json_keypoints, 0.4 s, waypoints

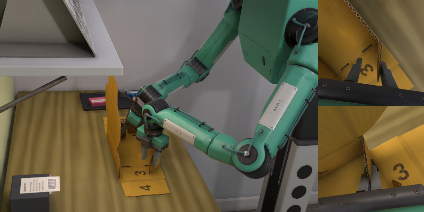R 569 -190 26, 50 -17 -85, -30 -95 1, 2. L 497 48 48, 0 -12 -99, -65 75 -9, 40. Base. Camera 822 1290 862, -24 -87 -42, -97 22 9
{"right": {"points": [508.3, -170.4, 128.0, 572.0, -179.5, 26.1, 565.2, -200.9, 26.3]}, "left": {"points": [497.4, 61.9, 167.2, 477.4, 70.6, 45.4, 516.6, 25.3, 50.6]}, "base": [0.0, 0.0, 0.000]}

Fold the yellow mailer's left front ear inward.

{"right": {"points": [502.4, -170.9, 119.3, 569.7, -179.0, 19.5, 562.2, -201.9, 19.3]}, "left": {"points": [501.1, 8.9, 167.8, 499.3, 33.3, 46.5, 515.9, -24.3, 49.5]}, "base": [0.1, 0.1, 0.000]}
